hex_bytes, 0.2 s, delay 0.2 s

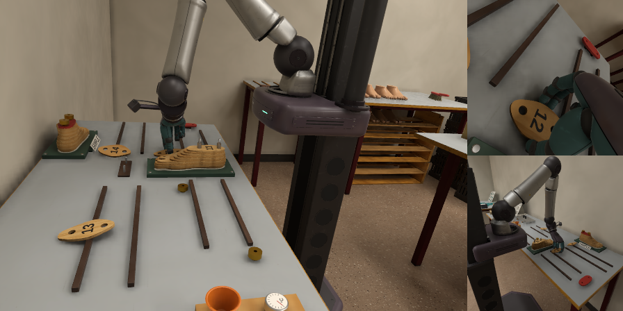R -167 363 949, 10 99 3, -26 0 97, 52, tips 15 11 125, 24 79 125, 7 78 125, -10 40 66, -22 39 60. Base. Camera 378, 3 35 93, 100 -10 0

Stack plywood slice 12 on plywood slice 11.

7C57DE71C8118007ADA1B7FF86E7F38008087F48007D37F58018007F37FC8007F2800800800
